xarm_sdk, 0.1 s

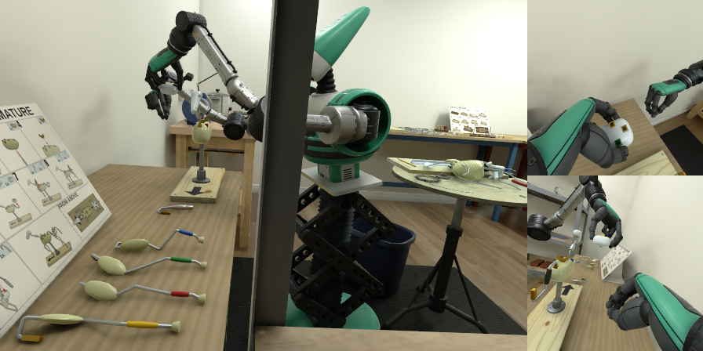R 601 -188 1059, -13 52 -84, 52 76 39, 0, tips 16 41 123, 24 50 125, 6 50 124, -10 42 60, -22 41 55. L 593 -26 1164, -22 -47 -86, -95 31 8, 46, tips 15 -16 124, 24 -77 125, 7 -77 125, -10 -43 56, -22 -42 51. Base. Camera 632 1069 1190, -31 -92 -26, -95 30 7
right.set_servo_cartesian([600.8, -187.9, 1059.2, 155.1, -21.7, 155.0])
right.set_gripper_position(0)
right.move_thumb(15.6, 41.2, 123.4)
right.move_index(23.7, 50.1, 125.1)
right.move_middle(6.4, 49.8, 124.5)
right.move_ring(-10.0, 41.8, 60.0)
right.move_little(-21.8, 40.6, 54.7)
left.set_servo_cartesian([593.1, -25.5, 1164.3, 174.6, -30.8, -105.1])
left.set_gripper_position(410)
left.move_thumb(15.4, -15.9, 124.2)
left.move_index(23.9, -76.9, 125.2)
left.move_middle(6.7, -77.4, 125.3)
left.move_ring(-9.9, -43.0, 55.7)
left.move_little(-22.0, -42.2, 50.7)
base.move(0.0, 0.0, 0.0)

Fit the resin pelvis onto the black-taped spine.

right.set_servo_cartesian([600.6, -187.9, 1059.1, 155.0, -21.7, 155.0])
right.move_thumb(16.1, 43.2, 122.7)
right.move_index(23.4, 48.5, 124.1)
right.move_middle(6.3, 48.7, 123.9)
right.move_ring(-10.0, 41.9, 59.8)
right.move_little(-21.5, 40.6, 54.8)
left.set_servo_cartesian([550.7, -57.8, 1145.7, 172.2, -26.4, -104.1])
left.set_gripper_position(278)
left.move_thumb(16.6, -28.9, 122.1)
left.move_index(23.5, -69.5, 124.2)
left.move_middle(6.5, -71.0, 124.0)
left.move_ring(-10.0, -42.7, 55.8)
left.move_little(-21.6, -42.2, 50.8)
base.move(0.1, 0.0, 0.0)
